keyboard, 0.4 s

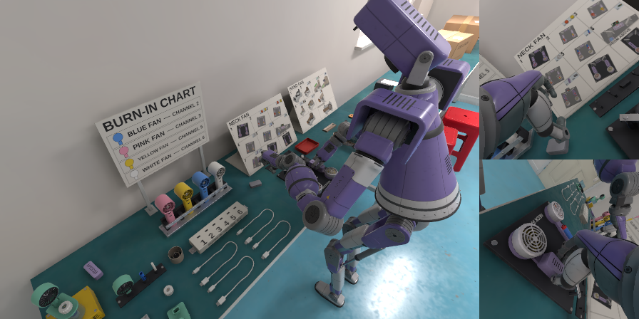R 363 862 944, -28 92 26, -70 -1 -72, 24, tips 14 27 124, 23 66 125, 5 67 125, -10 42 56. L 95 811 894, -28 91 30, 53 41 -75, 28, tips 16 -17 107, 16 -77 108, 6 -43 75, -10 -40 66. Base. Camera 899, -3 65 76, 100 5 0

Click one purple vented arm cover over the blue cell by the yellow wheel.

R> d1 r11 x15 L> x1
